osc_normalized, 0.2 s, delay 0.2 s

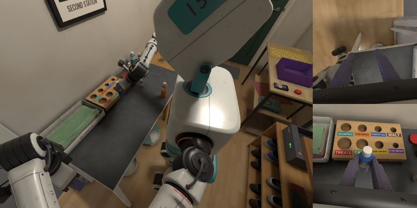R 478 -176 138, 61 -21 -77, -33 -94 0, 29. L 413 343 179, 0 0 -100, 97 -23 1, 52. Base. Camera 137 394 728, 12 -65 -75, -97 -24 5

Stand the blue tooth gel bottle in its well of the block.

[0.137, -0.097, -0.015, -0.019, -0.051, 0.021, 0.72, 0.000, 0.000, 0.000, 0.000, 0.000, 0.000, 0.19, 0.000, 0.000, 0.000]
